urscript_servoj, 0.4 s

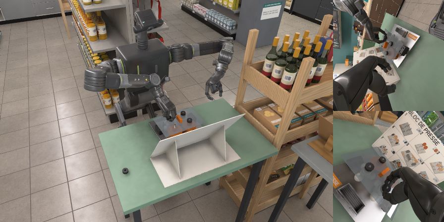R joints 119 27 -111 131 62 -66 94, 377 -18 98, -1 0 -100, 94 34 -1, 22, tips 16 29 124, 24 66 126, 6 65 125, -10 43 56, -22 42 51. L joints 106 78 -86 120 111 -62 -63, 418 257 172, 48 4 -88, 7 99 9, 45, tips 15 -17 124, 24 -76 125, 6 -77 125, -10 -40 66, -21 -39 59. Torso joints 259. Base. Camera 1319 -508 992, -70 35 -63, 46 89 -1
servoj([2.0750, 0.4641, -1.9303, 2.2870, 1.0850, -1.1595, 1.6455]) # right
rq_move(197) # right
set_thumb([0.016, 0.029, 0.124]) # right
set_index([0.024, 0.066, 0.126]) # right
set_middle([0.006, 0.065, 0.125]) # right
set_ring([-0.010, 0.043, 0.056]) # right
set_little([-0.022, 0.042, 0.051]) # right
servoj([1.8430, 1.3615, -1.5075, 2.1026, 1.9360, -1.0778, -1.0950]) # left
rq_move(136) # left
set_thumb([0.015, -0.017, 0.124]) # left
set_index([0.024, -0.076, 0.125]) # left
set_middle([0.006, -0.077, 0.125]) # left
set_ring([-0.010, -0.040, 0.066]) # left
set_little([-0.021, -0.039, 0.059]) # left
set_torso([0.259])
set_base([0.000, 0.000, 0.0000])

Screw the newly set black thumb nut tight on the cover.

servoj([2.0697, 0.1471, -1.8773, 2.0942, 1.4089, -1.6573, 2.4433]) # right
rq_move(237) # right
set_thumb([0.017, 0.039, 0.121]) # right
set_index([0.022, 0.057, 0.124]) # right
set_middle([0.006, 0.059, 0.123]) # right
set_ring([-0.011, 0.043, 0.056]) # right
servoj([1.8454, 1.3610, -1.5059, 2.1028, 1.9370, -1.0798, -1.0930]) # left
set_ring([-0.010, -0.040, 0.065]) # left
set_torso([0.258])
